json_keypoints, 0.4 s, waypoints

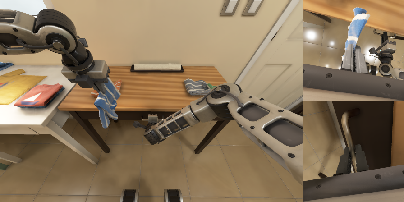R 495 -8 708, 78 -1 -62, 62 0 78, 11. L 430 187 1000, 29 0 -96, 0 -100 0, 3. Base. Head 0 46. Camera 122 0 1258, 70 0 -72, 0 -100 0
{"right": {"points": [400.6, -6.8, 783.2, 484.9, -8.0, 696.4, 504.1, -8.1, 720.6]}, "left": {"points": [395.4, 187.5, 1114.6, 430.1, 175.7, 999.8, 430.0, 198.5, 999.7]}, "base": [0.0, 0.0, 0.000], "head": [0.000, 0.799]}

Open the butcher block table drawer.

{"right": {"points": [359.1, -7.6, 791.1, 438.6, -8.5, 700.7, 452.5, -8.5, 715.1]}, "left": {"points": [394.3, 187.3, 1115.4, 429.1, 176.9, 1000.6, 429.1, 196.9, 1000.5]}, "base": [-0.1, -0.1, 0.000]}
